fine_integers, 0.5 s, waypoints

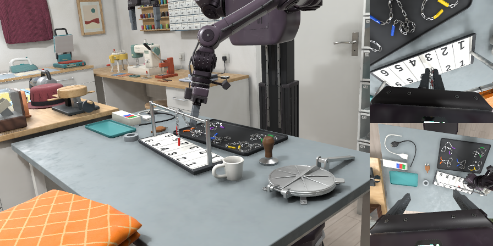R 571 -189 422, 0 0 -100, 0 100 0, 110. L 649 64 101, 30 -9 -95, 68 71 15, 9. Camera 1578 828 442, -73 -63 -27, -63 77 -8
57072,-18861,42178,11,-31407,4,11000,64938,6418,10134,10817,26141,473,939

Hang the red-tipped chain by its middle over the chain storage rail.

57066,-18873,42179,7,-31416,8,11000,64941,6407,10136,10835,26135,497,2439
